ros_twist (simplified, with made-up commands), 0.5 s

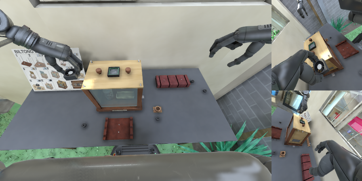R 383 -343 372, 12 17 -98, 56 80 21, 61, tips 15 9 125, 24 84 125, 6 84 126, -10 40 66, -22 39 60. L 400 268 305, -1 0 -100, -12 99 0, 43, tips 15 -17 124, 24 -75 126, 7 -74 125, -10 -43 56, -22 -42 51. Base. Head -2 54. Camera 89 -3 615, 55 -2 -84, -3 -100 0

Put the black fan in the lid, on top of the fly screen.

right_twist: {linear: {x: 0.001, y: -0.001, z: -0.001}, angular: {x: 0.00, y: 0.00, z: 0.00}}
right_gripper: {position: 0.060}
right_thumb: {thumb_x: 0.000, thumb_y: 0.000, thumb_z: 0.000}
right_index: {index_x: 0.000, index_y: 0.000, index_z: 0.000}
right_middle: {middle_x: 0.000, middle_y: 0.000, middle_z: 0.000}
right_ring: {ring_x: 0.000, ring_y: 0.000, ring_z: 0.000}
right_little: {little_x: 0.000, little_y: 0.000, little_z: 0.000}
left_twist: {linear: {x: 0.052, y: -0.215, z: 0.055}, angular: {x: 0.00, y: 0.00, z: -0.13}}
left_gripper: {position: 0.028}
left_thumb: {thumb_x: 0.000, thumb_y: 0.000, thumb_z: 0.000}
left_index: {index_x: 0.000, index_y: 0.000, index_z: 0.000}
left_middle: {middle_x: 0.000, middle_y: 0.000, middle_z: 0.000}
left_ring: {ring_x: 0.000, ring_y: 0.000, ring_z: 0.000}
left_little: {little_x: 0.000, little_y: 0.000, little_z: 0.000}
cmd_vel: {linear: {x: 0.000, y: 0.000}, angular: {z: 0.000}}
head: {pan: 0.00, tilt: 0.00}
